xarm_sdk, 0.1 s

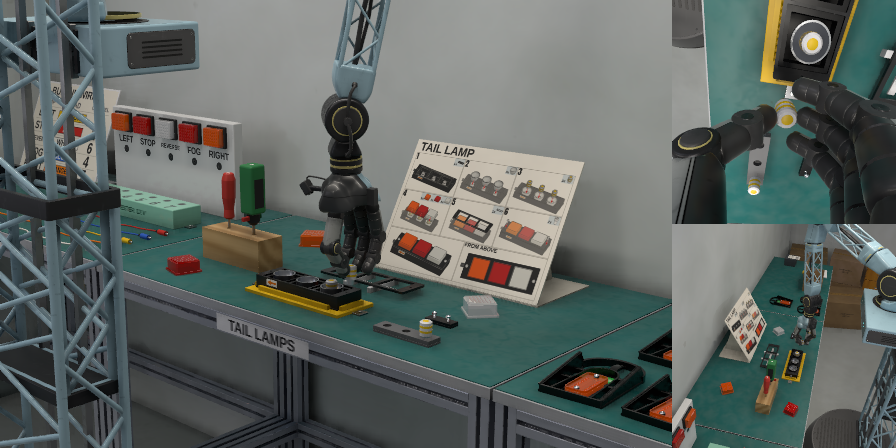R 430 -226 103, 5 0 -100, 99 11 5, 17, tips 0 -19 174, 30 16 177, 0 22 178, -30 14 177. Camera -1049 -1587 669, 71 67 -24, 69 -73 0
arm.set_servo_cartesian([430.1, -225.9, 103.4, 177.3, 0.2, 96.6])
arm.set_gripper_position(96)
arm.move_thumb(0.0, -18.6, 174.4)
arm.move_index(30.3, 15.9, 176.6)
arm.move_middle(0.0, 21.9, 178.3)
arm.move_ring(-30.3, 14.2, 176.8)

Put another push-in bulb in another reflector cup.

arm.set_servo_cartesian([438.8, -164.2, 108.5, 177.2, 0.0, 93.1])
arm.set_gripper_position(14)
arm.move_thumb(0.0, -14.2, 172.8)
arm.move_index(30.3, 16.1, 176.7)
arm.move_middle(0.0, 15.0, 176.4)
arm.move_ring(-30.3, 14.4, 176.9)
